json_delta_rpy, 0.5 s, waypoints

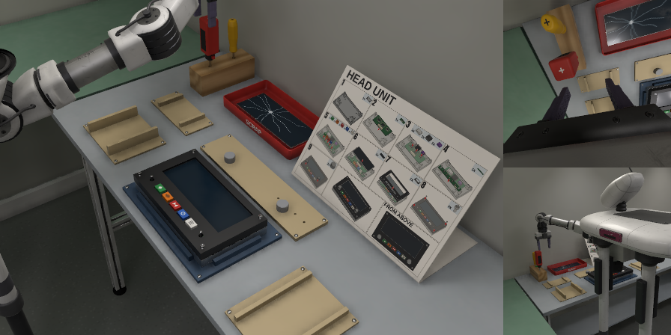R 837 156 1106, 0 1 -100, -2 -100 -1, 66. Base. Camera 99 -1079 1804, 45 61 -65, 81 -58 1

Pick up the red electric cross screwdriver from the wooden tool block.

{"arm": {"position": {"x": 35.9, "y": 43.2, "z": -2.0}, "rotation": {"roll": -0.1, "pitch": -0.5, "yaw": 0.3}}, "base": {"forward": 0.1, "left": 0.1, "turn_left": 0.0}}
